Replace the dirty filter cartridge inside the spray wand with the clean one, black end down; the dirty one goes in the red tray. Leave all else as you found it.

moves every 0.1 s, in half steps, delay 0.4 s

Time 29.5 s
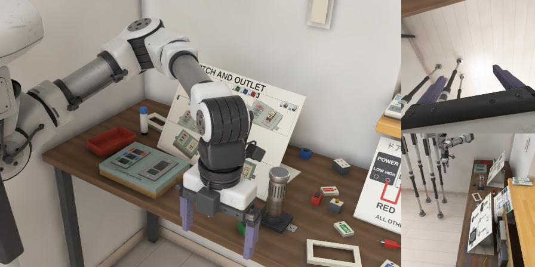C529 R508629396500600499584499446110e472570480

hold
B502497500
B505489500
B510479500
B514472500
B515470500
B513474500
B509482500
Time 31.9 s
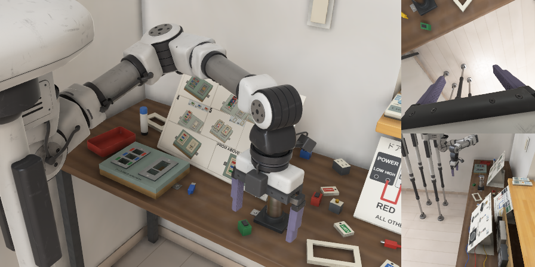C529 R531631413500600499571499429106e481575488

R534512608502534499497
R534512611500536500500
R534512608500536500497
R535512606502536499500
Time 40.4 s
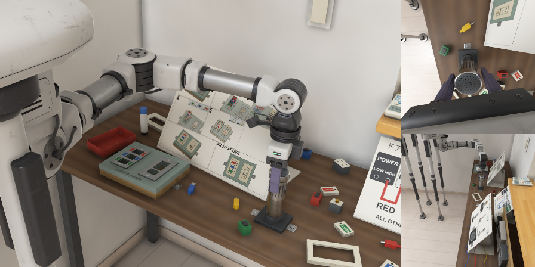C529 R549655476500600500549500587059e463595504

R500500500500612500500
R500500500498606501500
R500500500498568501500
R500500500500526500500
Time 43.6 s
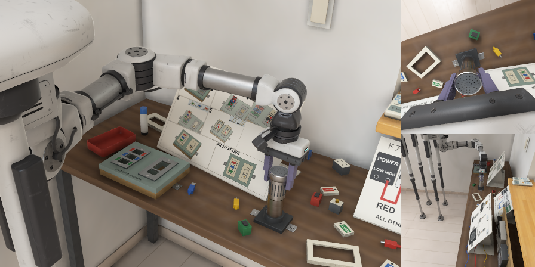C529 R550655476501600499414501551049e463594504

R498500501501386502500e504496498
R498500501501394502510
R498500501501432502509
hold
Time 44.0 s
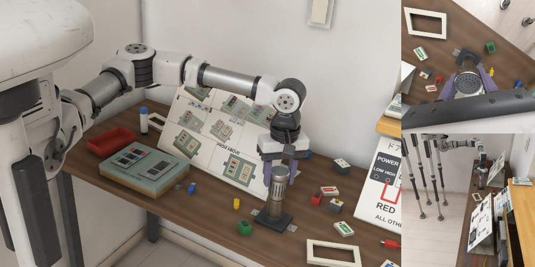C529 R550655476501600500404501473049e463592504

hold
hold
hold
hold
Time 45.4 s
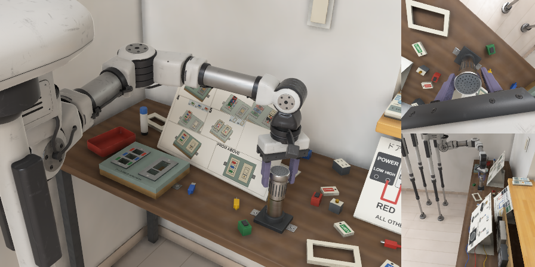C529 R549655476500600500401500484058e463592504

R502500499497614499500e496514502
R500500500499612498500
R500500500500612500500
R500498500500612500500
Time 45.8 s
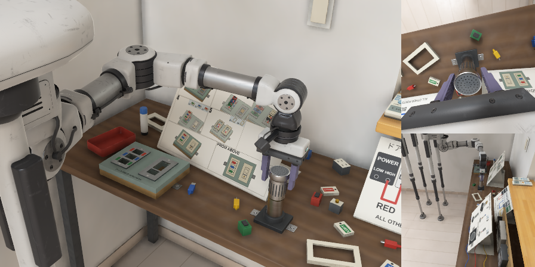C529 R549655476500600500420500561058e463593504

R500500500498612501500
R501502502500612500500
R500500500500612500500
R499500498500612500500
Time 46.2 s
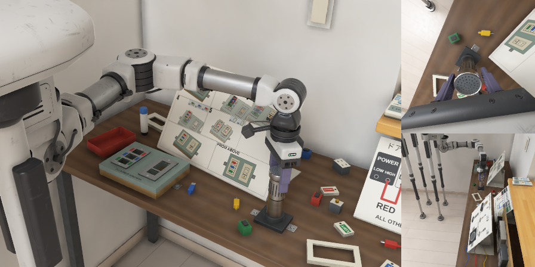C529 R549655476500600500490500600058e463595504

R500500500498612501500
R501500502498612501500
R500500500500612500500
R500500500500614500500
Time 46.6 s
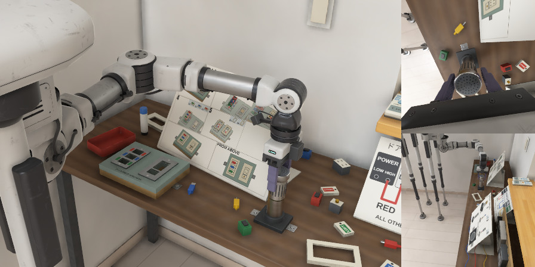C529 R549655476500600500566500575058e463596504

R500502500500606500500
R500502500500566500500
R500500500500526500500
hold
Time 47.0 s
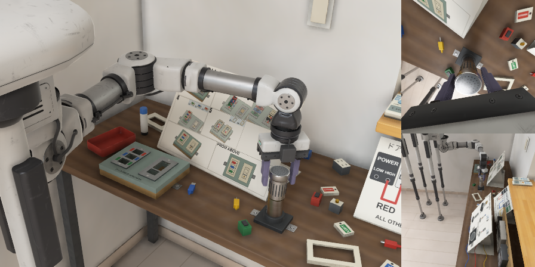C529 R549655476500600500600500504058e463596504

R500500500500500500481
R500500500
hold
hold
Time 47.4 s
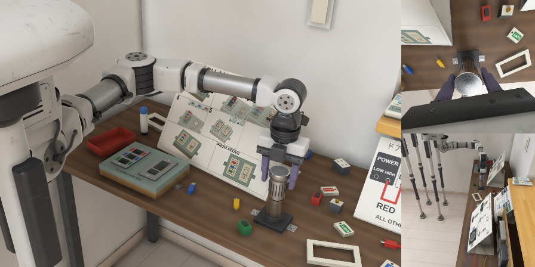C529 R549655476500600500589500455058e463597504

hold
hold
R500500500500492500500
R500500500500454500500
R498500501500414500500
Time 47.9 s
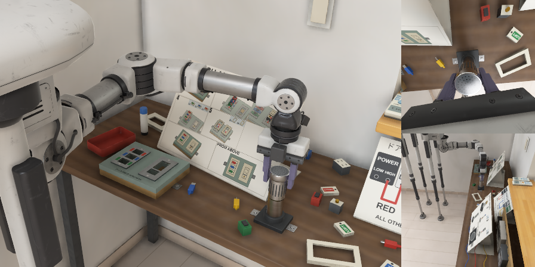C529 R550655476500600500589500455050e463597504

R498500501500392500500e501502502
R500500500500388500500
R500500500500388500500
R500500500500388500500
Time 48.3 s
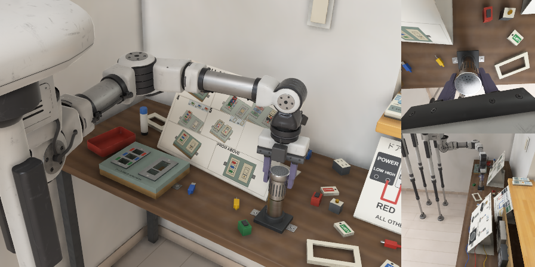C529 R550655476500600500594500467049e463597504

R500500500500386500500
R500500500500386500500
R500500500501388502500
R500500500501388502500
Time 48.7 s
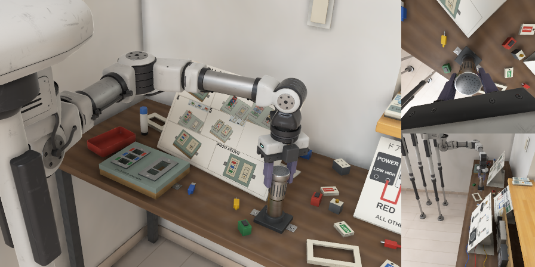C529 R550655476500600500590500544049e463596504

R500500500502388499500
R501500502502388499500
R501500502502388499500
R501500502503388501500
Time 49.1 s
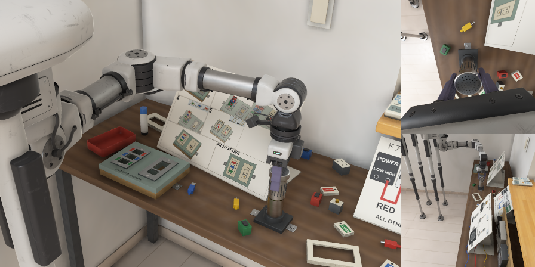C529 R549655476500600500529500596049e463595504

R499500503501386502500
R499500503501386502500
R499500503503388501500e504500498
R499500503503388501500
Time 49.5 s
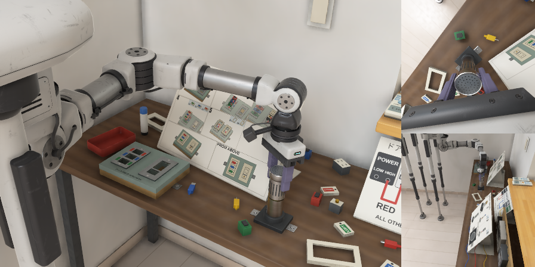C529 R549655476500600499451501587049e463594504

R499500503501388502500
R499500503501388502500
R499500503501386502500
R498500501501394502510
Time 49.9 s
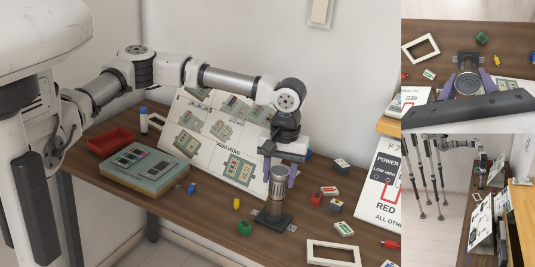C529 R550655476501600500403501523049e463593504

R498500501501432502509
hold
hold
hold
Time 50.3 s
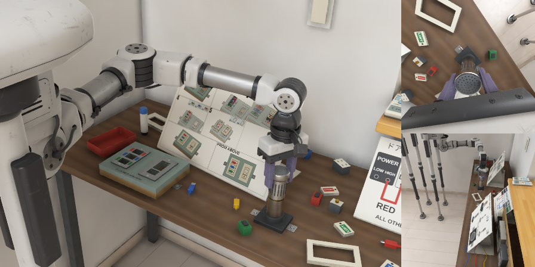C529 R550655476501600500417501445049e463591504

R500500500
hold
hold
R500500500500544500500
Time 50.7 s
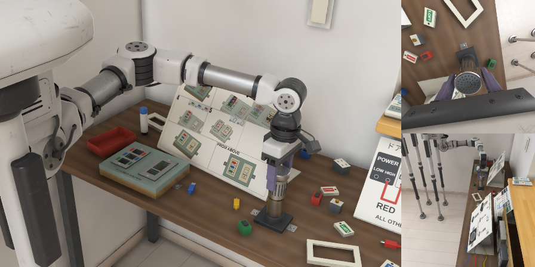C529 R549655477500600500437500423058e463590504

R500500500498590501500
R500500500498612501500
R500500500500612500500
R500500500499612498500
R500500500500612500500
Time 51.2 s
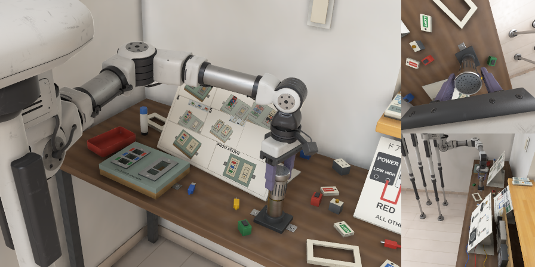C529 R549655476500600500422500438058e463590503

R500500500500612500500
R502500499498612501500e498512501
R500500500498612501500
R500500500500612500500
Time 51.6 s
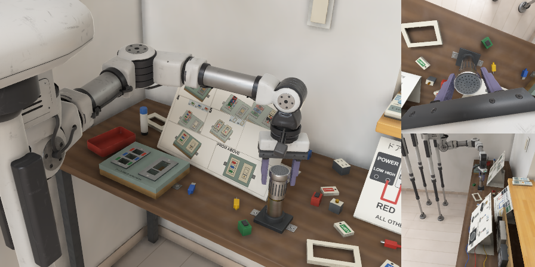C529 R549655476500600500401500514058e463592504

R500500500500612500500
R500500500500612500500
R500500500498614501500
R500500500498614501500
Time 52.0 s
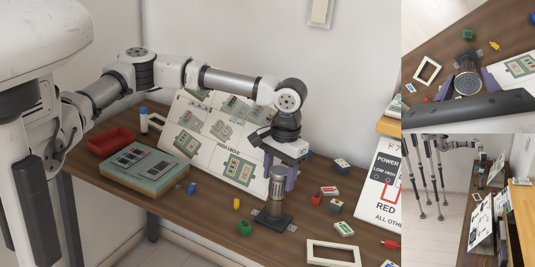C529 R550655476500600500442500582058e463594504

R500500500497612499500
R500500500499612498500
R500500500500612500500e498508501
R500500500500612500500
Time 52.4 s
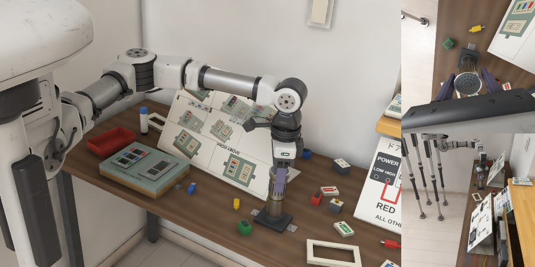C529 R549655476500600500521500598058e463594504

R500500500500612500500
R500500500500612500500
R500500500500612500500
R500500500498604501500
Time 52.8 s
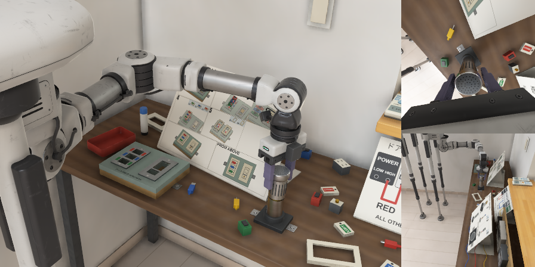C529 R549655476500600500585500552058e463596504

R500500500500568500500
hold
R500500500501504502500
R500500500501500502481
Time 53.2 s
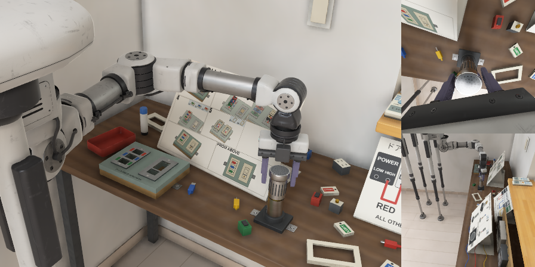C529 R549655476501600500597499474058e463596504

R500500500500500500500
hold
hold
hold
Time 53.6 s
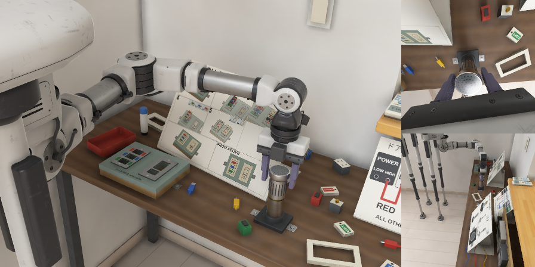C529 R549655476500600500589500455058e463597504

hold
R500500500500492500500
R500500500500454500500
R500500500500414500500e498502501
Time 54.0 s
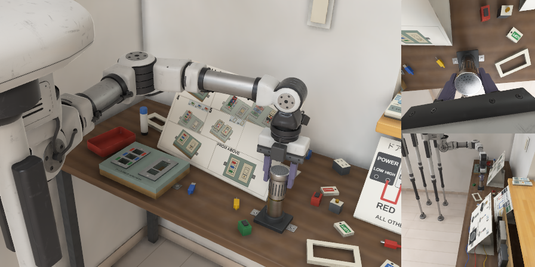C529 R550655476500600500589500455049e463597504

R498500501500392500500
R500500500500388500500
R500500500500388500500
R500500500500388500500
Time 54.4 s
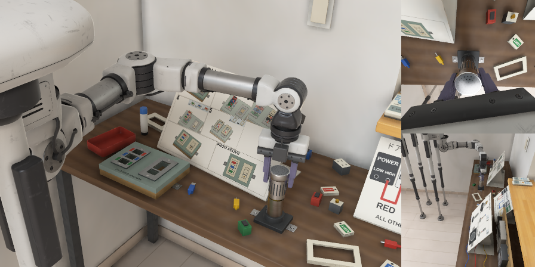C529 R550655476500600500597500476049e463596504

R500500500501388502500
R500500500501388502500e502500499
R500500500500386500500
R500500500502386499500
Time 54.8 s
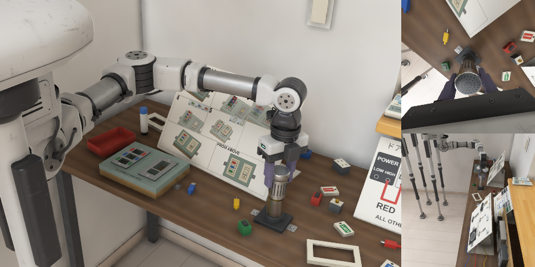C529 R550655476500600500585500553049e463596504

R501500502502388499500
R501500502502388499500
R501498502503388501500
R501498502503388501500
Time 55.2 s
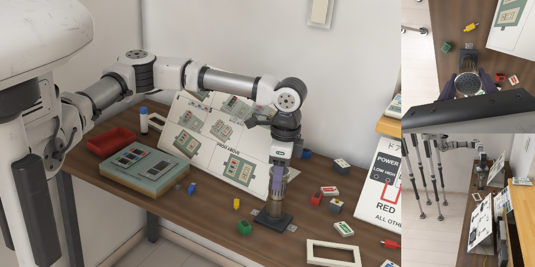C529 R549655476500600500519500598049e463595504

R501496502503388501500
R499494503503388501500
R499492503503386501500e504494498
R499492503501386502500e505494497
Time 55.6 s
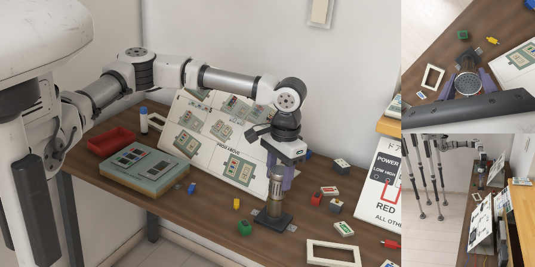C529 R549655476500600499442501581049e463594504

R499490503501388502500
R499490503501388502500
R499490503501388502500
R499490503501394502500
